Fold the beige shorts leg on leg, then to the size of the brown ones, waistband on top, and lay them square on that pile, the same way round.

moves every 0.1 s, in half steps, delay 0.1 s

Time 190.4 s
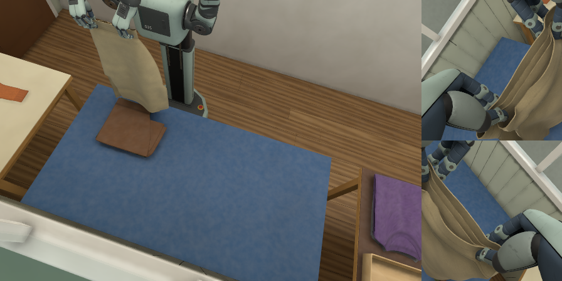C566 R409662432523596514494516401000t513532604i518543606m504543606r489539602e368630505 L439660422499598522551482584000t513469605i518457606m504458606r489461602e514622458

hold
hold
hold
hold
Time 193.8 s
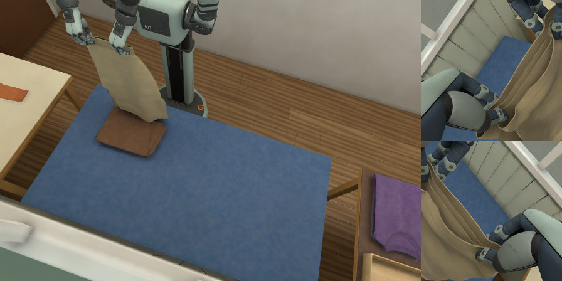C566 R405670419523596515494517402000t513532604i518543606m504543606r489539602e367632497 L436669410500598522551481584000t513469605i518457606m504458606r489461602e511625450

R490506467 L491506464502500498500
R488506465 L491508462
R489510463502500498500 L491508462502500500500
R489510461 L491510462502500500500
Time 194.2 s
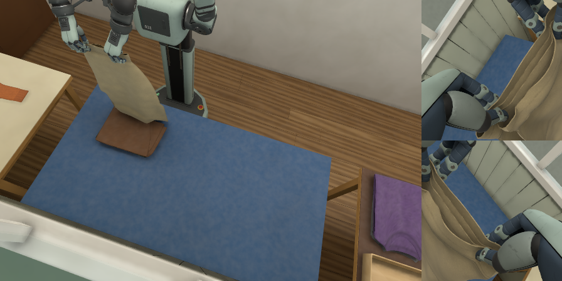C566 R403672412523596516494518402000t513532604i518543606m504543606r489539602e370632492 L433670402501597523551480583000t513469605i518457606m504458606r489461602e505626447

R489512461504500501500e516510458 L491512462502500498500
R489512461 L491514462502500498500
R489516463502500498500 L491516462504500499500
R488516465502500498500 L491518464
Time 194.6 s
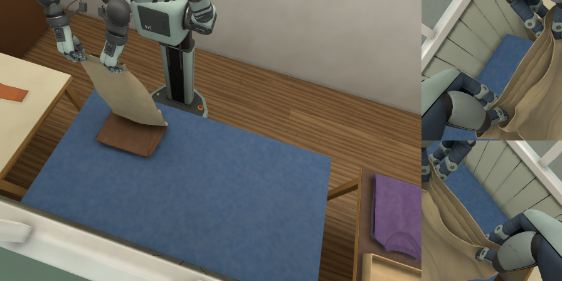C566 R400674404524595518494520402000t513532604i518543606m504543606r489539602e373634484 L431673393501597525551478583000t513469605i518457606m504458606r489461602e498629444

R488520467504500499500 L490520466504500499500
R490522469504498499500 L492524466504500499500
R492526470504500499500 L494528468504500499500
R492530470504500499500 L494530470504500499500
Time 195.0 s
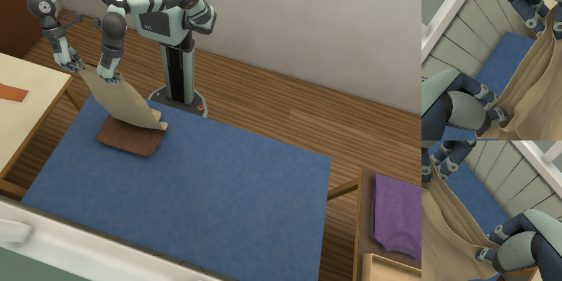C566 R398679397525595521495523403000t513532604i518543606m504543606r489539602e375636478 L428677386502596529551474582000t513469605i518457606m504458606r489461602e492633440

R491530472504500499500 L493530472504500499500
R491530474504500499500 L493532474504500499500
R490530478504500501500 L494532476504500501500
R492530478504500501500 L494532478504500501500
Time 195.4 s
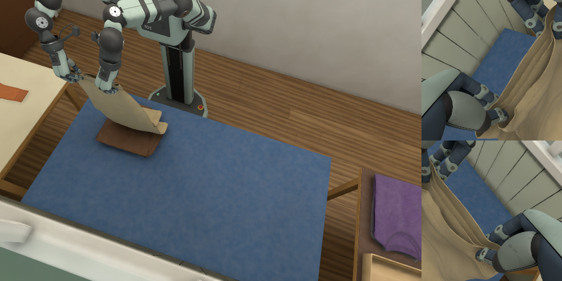C566 R396685391526593524495527404000t513531604i518543606m504543606r489539602e378639471 L426684380503595532551471581000t513469605i518457606m504458606r489461602e486638436

R494530478504500501500 L496532481
R494530480504498501500 L496532481502500500500
R494528480 L496530481504500501500
R494526480502500500500 L496528481
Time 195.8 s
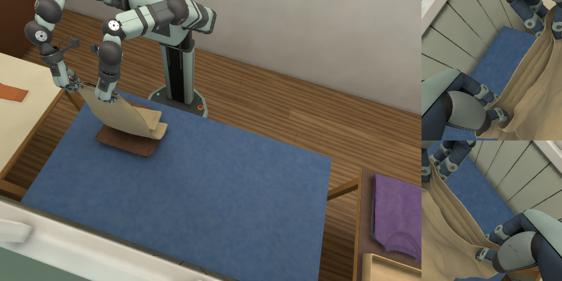C566 R394692386525593527496529405000t513531604i518543606m504543606r489539602e381643466 L424691375502594534551469580000t513469605i518457606m504458606r489461602e483643433

R493524482504500501500 L495526483502500500500
R495524483 L497524483502500500500
R495522483502500500500 L497522483502500500500
R495520485 L497522485502500500500
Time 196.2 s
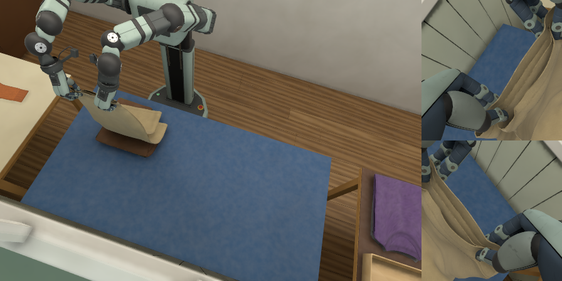C566 R392697381525592529496531405000t513531604i518543606m504543606r489539602e384647461 L423696371502593536551468580000t513469605i518457606m504458606r489461602e479648430

R494520487502500500500 L497522485502498500500
R494518489 L496520487
R494518489502500502500 L498518487502500500500
R496514489 L500516492
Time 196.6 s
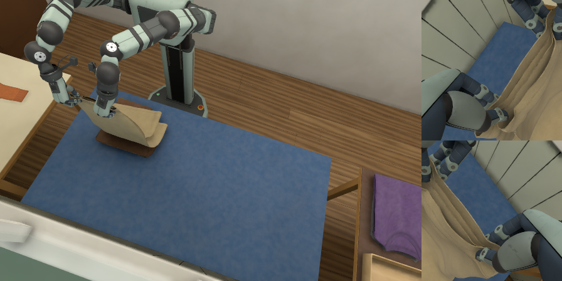C566 R391702377525592531495533406000t513531604i518543606m504543606r489539602e386651456 L421701367502593538550466580000t513469605i518457606m504458606r489461602e475654428

L501508496
hold
R501498506500500500500
hold
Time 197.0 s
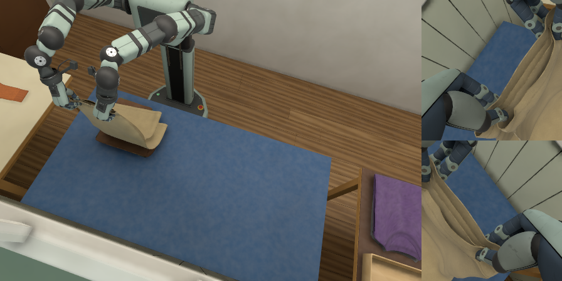C566 R390703376524592531495533406000t513531604i518543606m504543606r489539602e388654454 L421703366502592538551466579000t513469605i518457606m504458606r489461602e473657427

hold
hold
hold
hold
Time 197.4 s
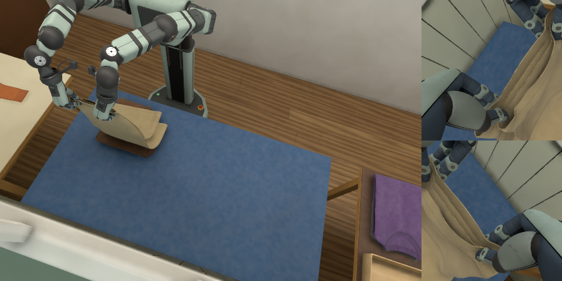C566 R390703376524592531495533406000t513531604i518543606m504543606r489539602e388654454 L421703366502592538551466579000t513469605i518457606m504458606r489461602e473657427

hold
hold
hold
hold
hold
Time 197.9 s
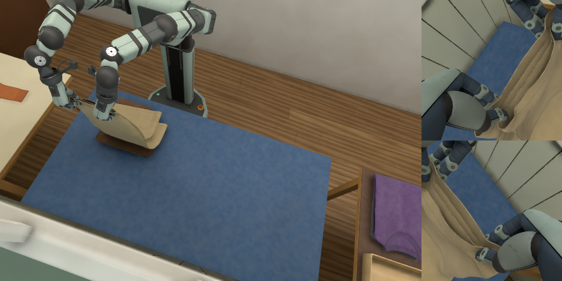C566 R390703376524592531495533406000t513531604i518543606m504543606r489539602e388654454 L421702366502592538551466579000t513469605i518457606m504458606r489461602e473657427

hold
hold
R503498507 L505500507
R502498509 B502500500
R504498511 L506498509 B503500500
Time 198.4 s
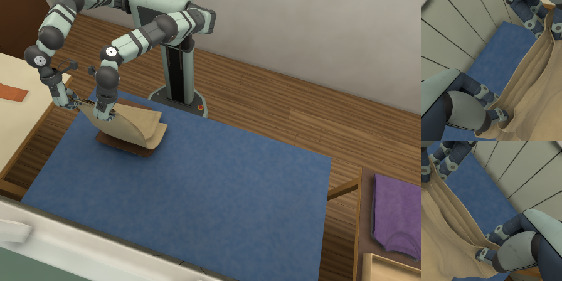C566 R390703376524592531495533406000t513531604i518543606m504543606r489539602e388654454 L421703366502592538551466579000t513469605i518457606m504458606r489461602e473657427

R504500511 L508500512 B504501499
R506500513 L509500514 B505501499
R507498516 L509498516e508496500 B507501499
R509498518 L511498518500498500500e511496498 B508500498
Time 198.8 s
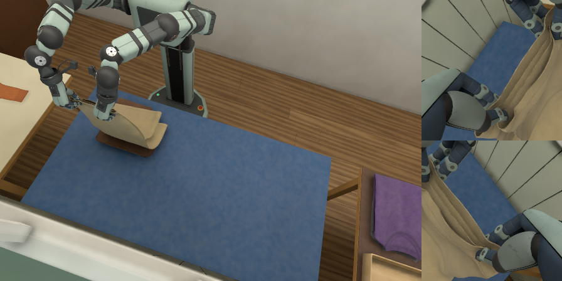C566 R390703376524592531495533406000t513531604i518543606m504543606r489539602e386652454 L421703366502592538551466579000t513469605i518457606m504458606r489461602e475654425

R506498520 L510500520 B509501498
R508498524500498500500 L510500522 B510501498
R510498524 L513498525 B511501498
R511498525 L515498525 B512501498
